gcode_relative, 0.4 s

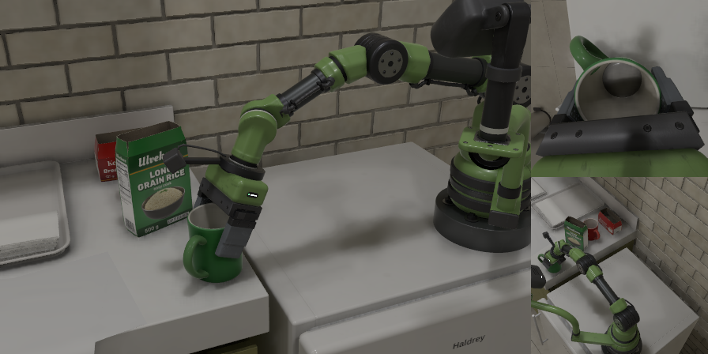R 355 374 62, 25 36 -90, 82 -57 0, 78. Camera -15 1004 518, 37 -81 -44, -91 -41 -1

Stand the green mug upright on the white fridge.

G91 G1 X0.0 Y-5.0 Z16.6 A0.0 B0.0 C0.0 S68.5
